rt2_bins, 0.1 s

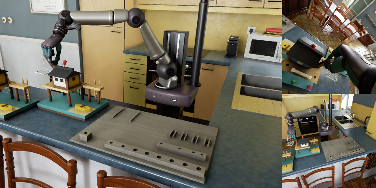R 493 -440 222, 3 -1 -100, 100 -4 3, 3, tips 16 34 124, 16 59 125, 6 45 63, -10 43 56, -22 42 51. Base. Camera 1315 393 496, -85 -37 -36, -41 91 3

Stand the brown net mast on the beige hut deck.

0 128 128 129 128 128 128 255 127 121 131 126 134 131 128 128 128 128 128 128 128 128 128 128 128 128
